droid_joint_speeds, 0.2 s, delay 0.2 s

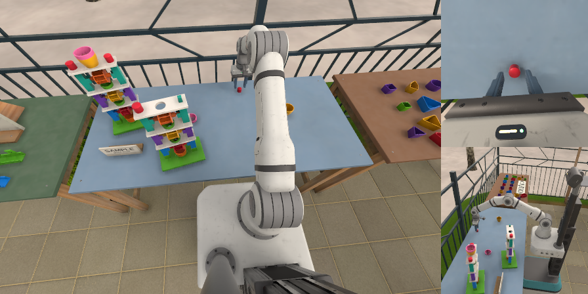R joints 2 59 64 0 57 -6, 754 -26 41, 0 0 -100, -6 100 0, 44. Torso joints 410. Base. Camera -11 145 704, 49 -4 -87, -8 -100 0

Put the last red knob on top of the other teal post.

[0.01, 0.04, 0.01, 0.02, -0.06, -0.02, 0.87, 0.000, 0.000, 0.000, 0.00]
